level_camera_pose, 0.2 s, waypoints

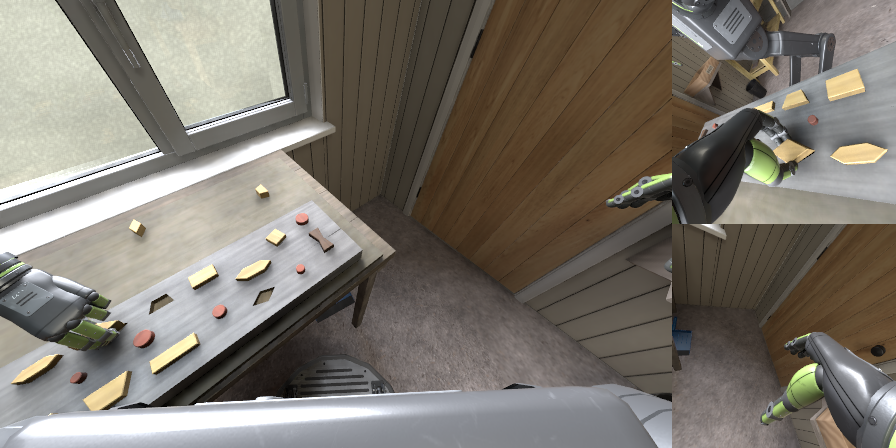R 459 264 201, 0 100 1, 12 -1 99, 96, tips 15 -12 123, 21 106 124, 4 106 125, -13 107 122, -28 104 102. L -432 437 103, 1 100 3, -90 0 43, 29, tips 16 -23 124, 23 -67 125, 6 -67 125, -10 -43 56, -22 -42 51. Base. Head -2 51. Camera 514, 0 78 63, 100 0 0
R615566300500600501512499599096t500500500i500500500m500500500r500500500l500500500 L392609276501600503410500543029t500500500i500500500m500500500r500500500l500500500 B500500500 E500500

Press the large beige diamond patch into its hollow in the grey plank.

L392609276501600503410500543014t503466487i498516495m499515494r500501500
